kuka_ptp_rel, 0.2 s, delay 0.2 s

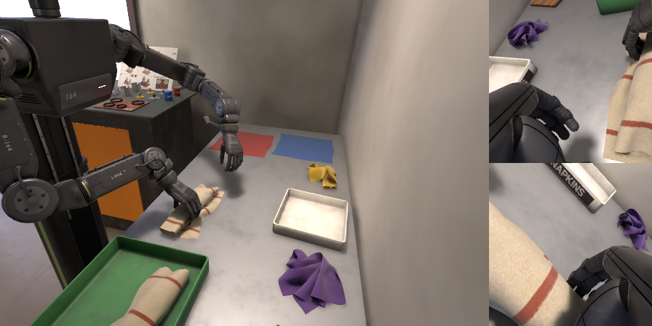R joints 20 21 -65 104 -7 -78 68, 419 -21 830, 1 0 -100, 100 0 1, 52, tips 15 -1 104, 18 65 105, 3 62 106, -11 58 102, -23 71 92. L joints 49 49 -69 97 73 -56 1, 478 163 912, -26 0 -97, -69 70 19, 33, tips 13 -16 104, 18 -62 105, 3 -62 105, -11 -62 102, -23 -64 91. Torso joints 830. Base. Camera 755 -643 1383, -22 85 -48, 97 26 3

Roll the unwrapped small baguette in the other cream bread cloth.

R: GRIP(36.5)
